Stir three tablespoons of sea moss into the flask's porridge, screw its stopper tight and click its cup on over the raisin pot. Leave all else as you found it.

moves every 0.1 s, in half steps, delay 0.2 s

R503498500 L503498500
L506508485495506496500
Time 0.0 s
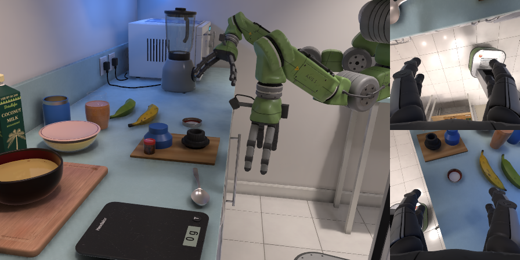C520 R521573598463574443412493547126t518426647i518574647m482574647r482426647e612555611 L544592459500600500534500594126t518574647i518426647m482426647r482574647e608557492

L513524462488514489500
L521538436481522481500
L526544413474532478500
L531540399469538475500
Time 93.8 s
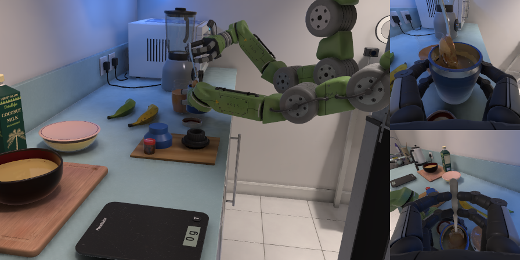C520 R499552584426531440438504578007t518488630i518511630m482510631r482489631e586566565 L506591586495527596600500505076t519546646i518454646m482453647r482548647e573564482

R511550468
R481532459
R459506461
R458474479
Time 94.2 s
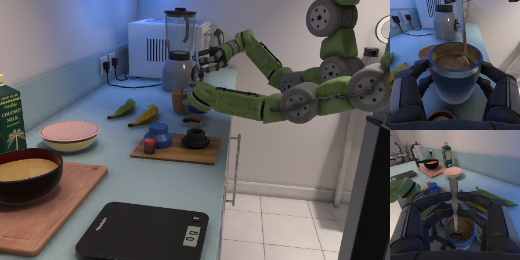C520 R504562582426531440438504579007t518488630i518511630m482510631r482489631e591570561 L506591586495527596600500505076t519546646i518454646m482453647r482548647e573564482

R470450503
R498446526
R525460538
R545490533
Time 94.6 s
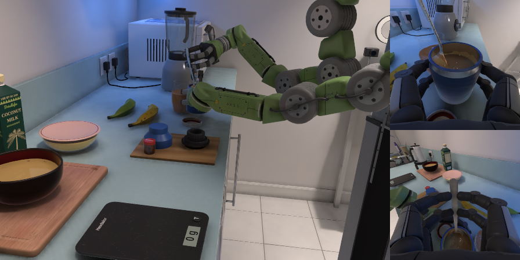C520 R496554581426531440438504578007t518488630i518511630m482510631r482489631e586567564 L506591586495527596600500505076t519546646i518454646m482453647r482548647e573564482

R551520518
R536544491
R511550468
R482534457
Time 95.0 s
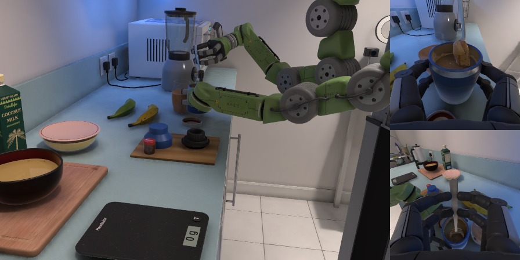C520 R504556586426531440438504579007t518488630i518511630m482510631r482489631e589567564 L506591586495527596600500505076t519546646i518454646m482453647r482548647e573564482

R463510459
R473500476t500503498
hold
R504496498
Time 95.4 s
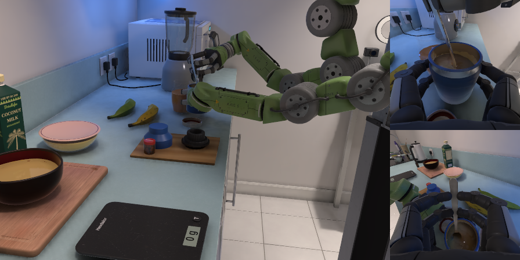C520 R499562578426531440438504578007t518488630i518511630m482510631r482489631e591571559 L506591586495527596600500505076t519546646i518454646m482453647r482548647e573564482

hold
hold
hold
hold
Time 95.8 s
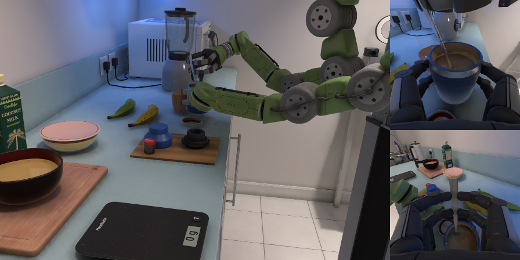C520 R499562577426531440438504578007t518488630i518511630m482510631r482489631e590571559 L506591586495527596600500505076t519546646i518454646m482453647r482548647e573564482

hold
hold
hold
hold
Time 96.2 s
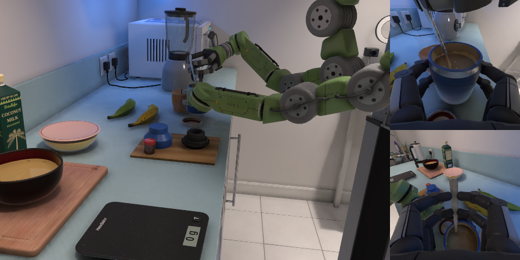C520 R499562577426531440438504578007t518488630i518511630m482510631r482489631e590571559 L506591586495527596600500505076t519546646i518454646m482453647r482548647e573564482

hold
hold
hold
hold
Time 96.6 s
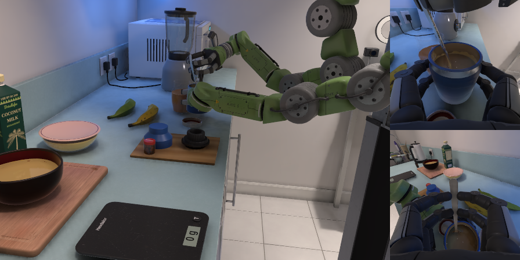C520 R499562577426531440438504578007t518488630i518511630m482510631r482489631e590571559 L506591586495527596600500505076t519546646i518454646m482453647r482548647e573564482

hold
hold
R491502506
R482502514
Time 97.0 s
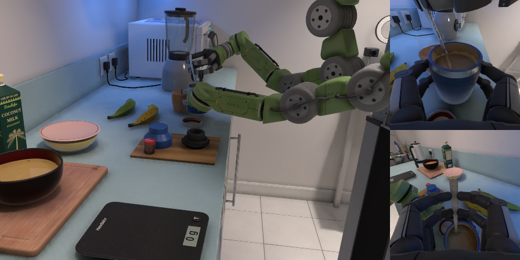C520 R499562577426531440438504578007t518488630i518511630m482510631r482489631e590571559 L506591586495527596600500505076t519546646i518454646m482453647r482548647e573564482

R498488526
R523472536
R542454531
R549446514
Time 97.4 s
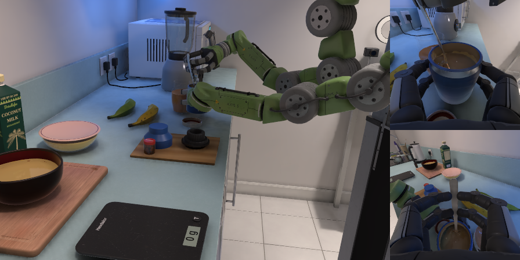C520 R498561583426531440438504578007t518488630i518511630m482510631r482489631e588569563 L506591586495527596600500505076t519546646i518454646m482453647r482548647e573564482

R535464489
R512488469
R484520461
R463542463
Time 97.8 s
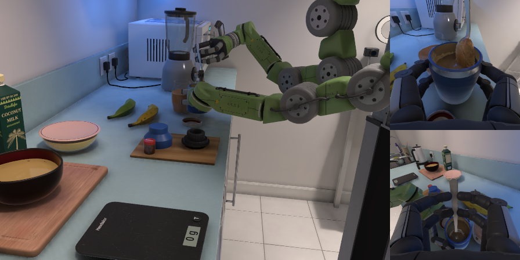C520 R505553584426531441438504579007t518488630i518511630m482510631r482490631e590567563 L506591586495527596600500505076t519546646i518454646m482453647r482548647e573564482

R459546482
R471534506
R498504526
R524474535
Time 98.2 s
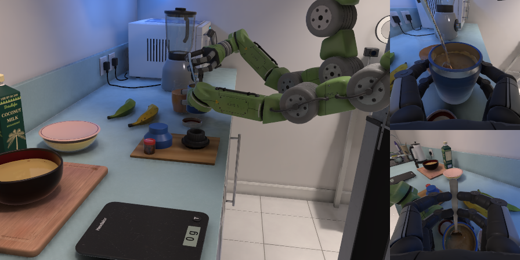C520 R497562578426531440438504578007t518488630i518511630m482510631r482489631e589570560 L506591586495527596600500506076t519546646i518454646m482453647r482548647e573564482

R543454529
R548446515
R534464490
R511490468
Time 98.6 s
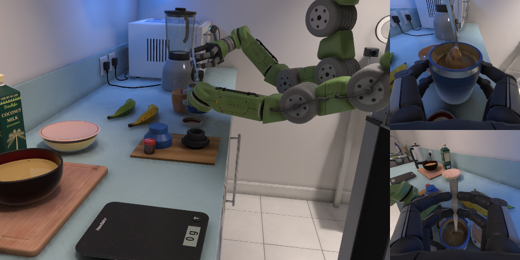C520 R502556585426531440438504579007t518488630i518511630m482510631r482490631e589568564 L506591587495527596600500505076t519546646i518454646m482453647r482548647e573564482

R484520461
R464540464
R461544482
R469534505
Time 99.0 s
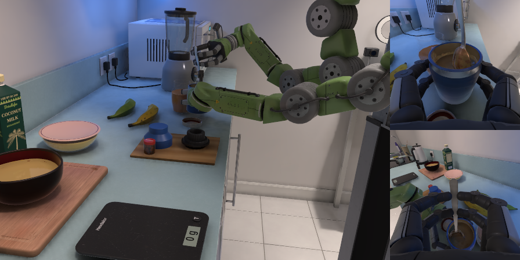C520 R502557579426531440438504579007t518488630i518511630m482510631r482490631e590568561 L506591586495527596600500505076t519546646i518454646m482453647r482548647e573564482

R496504526
R523476536
R543454529
R549446514
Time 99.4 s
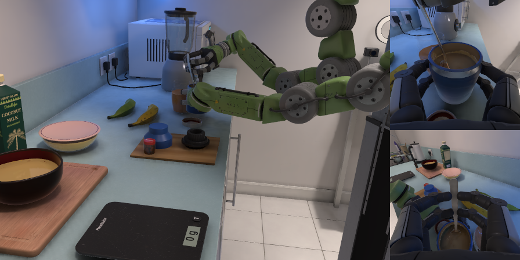C520 R497561582426531440438504578007t518488630i518511630m482510631r482490631e588570562 L506591586495527596600500505076t519546646i518454646m482453647r482548647e573564482

R534464490
R512490469
R484520461
R463540463
